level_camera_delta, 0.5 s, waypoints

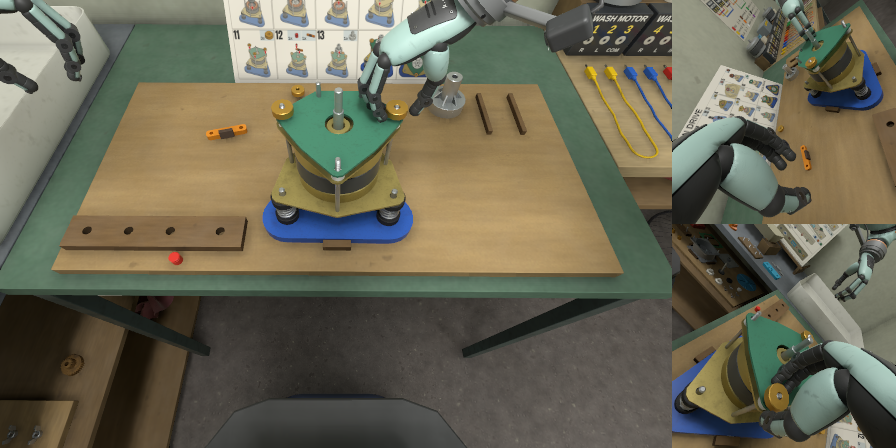R 72 256 296, 1 100 0, -100 1 0, 26, tips 12 20 104, 21 58 105, 6 59 105. L -299 214 300, 0 100 1, -83 0 -56, 29, tips 13 -18 104, 20 -59 105, 5 -60 105. Base. Head 0 46. Camera 1240, 0 87 49, 100 0 0

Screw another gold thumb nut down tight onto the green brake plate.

R498500499499428501492t501504500i499497500m500495500 L500500500499499501499t500500500i500500500m500501500 B500500500
